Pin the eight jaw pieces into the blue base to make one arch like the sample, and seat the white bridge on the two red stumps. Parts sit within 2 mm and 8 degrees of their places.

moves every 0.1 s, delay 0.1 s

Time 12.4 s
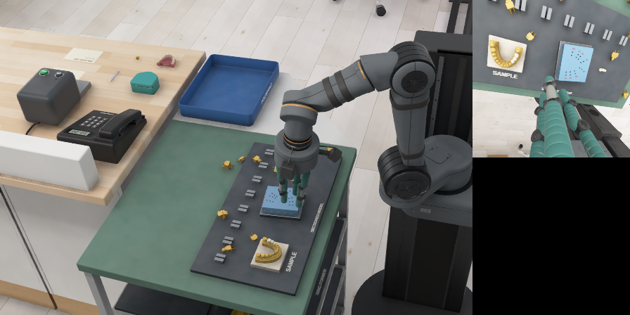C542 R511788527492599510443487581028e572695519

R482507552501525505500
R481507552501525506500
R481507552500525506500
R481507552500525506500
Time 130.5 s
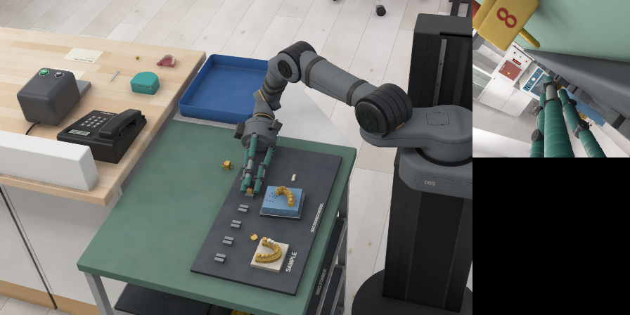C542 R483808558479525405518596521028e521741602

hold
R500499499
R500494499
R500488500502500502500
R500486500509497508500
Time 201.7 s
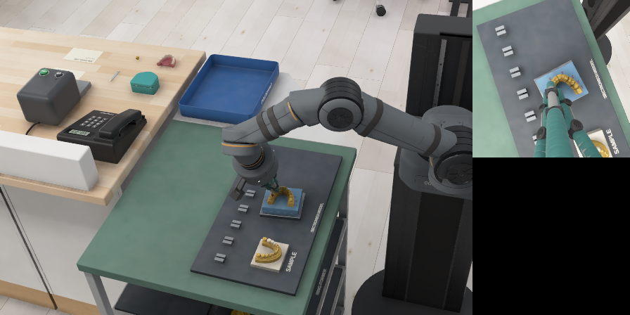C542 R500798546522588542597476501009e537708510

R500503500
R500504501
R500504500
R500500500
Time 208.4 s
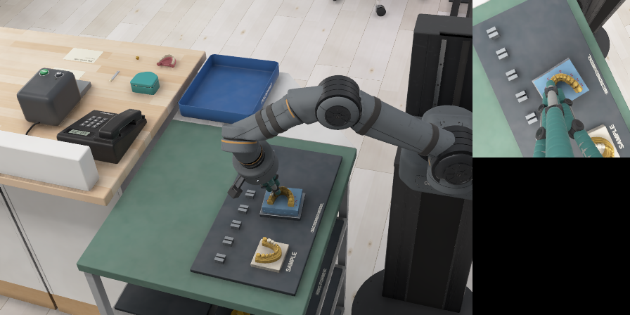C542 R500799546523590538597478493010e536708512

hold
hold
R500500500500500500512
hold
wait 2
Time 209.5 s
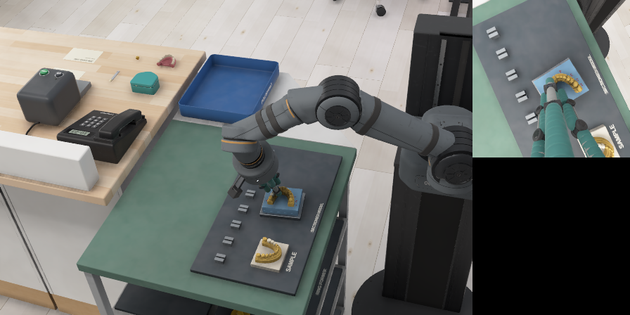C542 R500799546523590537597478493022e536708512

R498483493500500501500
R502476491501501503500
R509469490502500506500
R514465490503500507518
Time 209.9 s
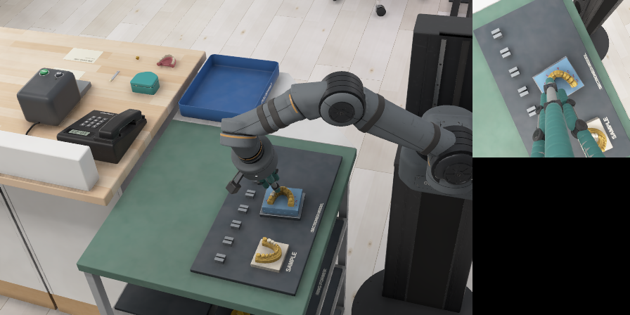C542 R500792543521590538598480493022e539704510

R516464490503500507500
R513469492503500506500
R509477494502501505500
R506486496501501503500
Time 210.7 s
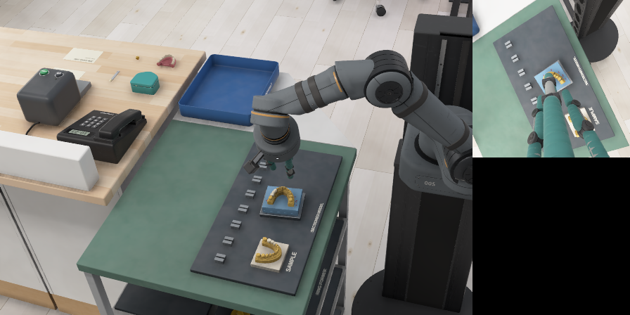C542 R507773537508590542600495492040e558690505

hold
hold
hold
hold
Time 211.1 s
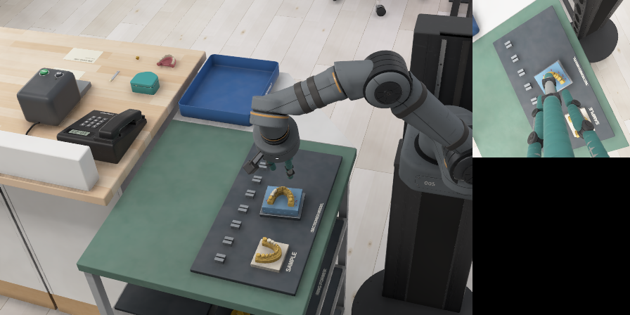C542 R507773537508590543600495492040e558691505

hold
hold
hold
hold
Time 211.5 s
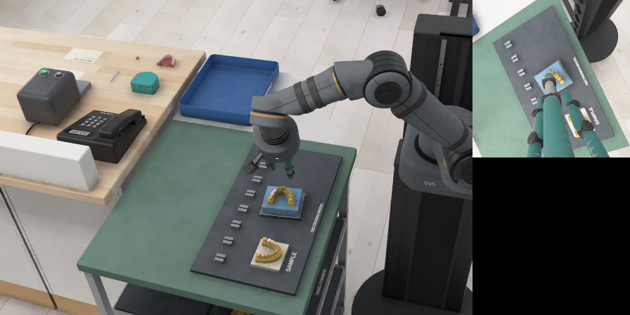C542 R507773537508590543600495492040e558691505

done
